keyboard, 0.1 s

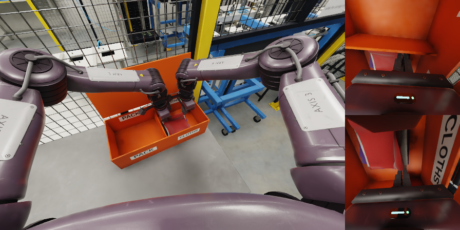R 66 569 451, 1 100 2, -42 -1 91, 2. L -41 570 401, 13 99 6, -42 0 91, 6. Base. Head -6 53. Camera 628, 0 80 60, 100 0 0

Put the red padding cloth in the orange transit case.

R> i1 j1 z15 L> s1 i1 j1
